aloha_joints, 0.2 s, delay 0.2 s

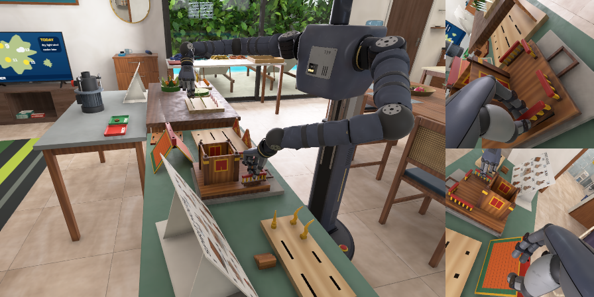R joints 66 77 -66 86 117 -70 -61, 500 -420 301, 0 0 -100, 45 89 1, 23, tips 15 28 124, 24 65 125, 6 65 125, -10 40 66, -22 39 59. L joints 61 38 -91 91 98 -42 -68, 475 60 101, 17 -7 -98, 24 97 -3, 4, tips 16 -36 125, 23 -55 126, 7 -55 125, -10 -43 56, -22 -41 51. Torso joints 765. Base. Camera 1028 725 632, -47 -76 -44, -85 52 1
[1.073, 0.656, -1.597, 1.594, 1.710, -0.728, -1.182, 0.05, 0.016, -0.036, 0.125, 0.023, -0.055, 0.126, 0.007, -0.055, 0.125, -0.010, -0.043, 0.056, -0.022, -0.041, 0.051, 1.153, 1.351, -1.151, 1.506, 2.040, -1.221, -1.065, 0.24, 0.015, 0.028, 0.124, 0.024, 0.065, 0.125, 0.006, 0.065, 0.125, -0.010, 0.040, 0.066, -0.022, 0.039, 0.059, 0.765, 0.000, 0.000, 0.000]

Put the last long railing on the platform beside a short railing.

[1.062, 0.649, -1.594, 1.577, 1.713, -0.725, -1.197, 0.00, 0.021, -0.060, 0.116, 0.020, -0.039, 0.120, 0.005, -0.046, 0.121, -0.010, -0.043, 0.055, -0.021, -0.041, 0.051, 1.154, 1.348, -1.151, 1.502, 2.039, -1.223, -1.065, 0.23, 0.016, 0.027, 0.124, 0.023, 0.065, 0.125, 0.006, 0.065, 0.125, -0.010, 0.040, 0.065, -0.021, 0.039, 0.059, 0.765, 0.000, 0.000, 0.000]
